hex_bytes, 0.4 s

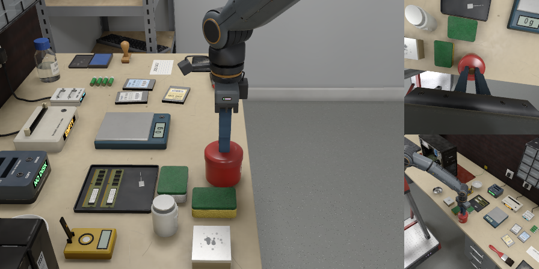R 45 542 771, 0 100 0, 2 0 100, 19. Camera 639, 0 56 83, 100 1 0

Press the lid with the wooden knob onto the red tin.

8007FE8B7800800800FF8
